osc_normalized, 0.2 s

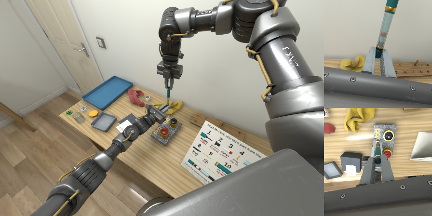R 597 -238 345, 1 0 -100, -70 -72 0, 14. L 598 -237 194, 43 -90 0, -90 -43 -1, 12. Base. Head -20 48. Camera 124 -27 750, 63 -23 -74, -34 -94 0

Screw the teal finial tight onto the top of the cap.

[0.000, 0.000, 0.000, -0.004, 0.000, -0.666, 1.00, 0.000, 0.000, 0.000, 0.000, 0.000, 0.000, 0.99, 0.000, 0.000, 0.000, 0.000, 0.000]
